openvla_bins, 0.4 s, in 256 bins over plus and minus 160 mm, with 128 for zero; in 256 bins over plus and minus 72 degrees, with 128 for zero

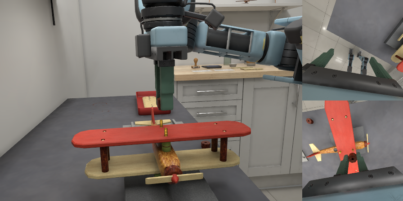R 23 0 419, 3 97 22, 18 21 -96, 25. L 221 37 190, 3 97 23, -36 -20 91, 110. Base. Camera 288, -3 -97 -22

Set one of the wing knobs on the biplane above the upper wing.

123 145 125 128 89 119 44 128 128 128 128 128 128 255 128 128 128
